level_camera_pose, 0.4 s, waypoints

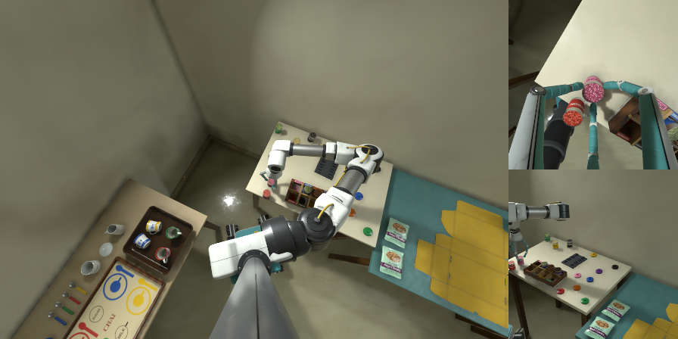R 99 1077 340, 0 100 0, 96 0 -28, 47, tips 0 -29 199, 26 15 199, -27 15 199. Base. Camera 1141, 0 93 36, 100 0 0
R525769335500600500596500472047t500500500i500500500m500500500 B500500500

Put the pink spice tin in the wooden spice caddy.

R525771335500600500596500471028t500503500i496498500m505497500
